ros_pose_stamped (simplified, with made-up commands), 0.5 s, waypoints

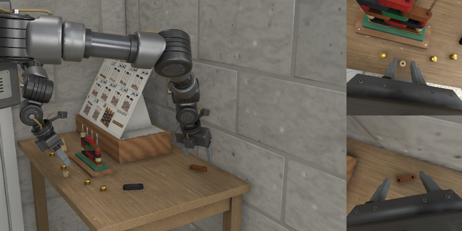R 658 -415 56, 46 5 -88, 11 -99 0, 79. L 372 -58 57, 43 -20 -88, -42 -91 0, 34. Camera -582 -1118 589, 81 53 -26, 54 -84 -1
right_pose: {position: {x: 0.6580, y: -0.4146, z: 0.0562}, orientation: {x: -0.969, y: -0.051, z: -0.240, w: 0.011}}
right_gripper: {position: 0.0787}
left_pose: {position: {x: 0.3719, y: -0.0578, z: 0.0567}, orientation: {x: 0.948, y: -0.209, z: 0.236, w: 0.052}}
left_gripper: {position: 0.0339}

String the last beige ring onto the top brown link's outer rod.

right_pose: {position: {x: 0.6579, y: -0.4147, z: 0.0563}, orientation: {x: -0.969, y: -0.051, z: -0.240, w: 0.011}}
left_pose: {position: {x: 0.3707, y: -0.0567, z: 0.0188}, orientation: {x: 0.948, y: -0.208, z: 0.236, w: 0.052}}
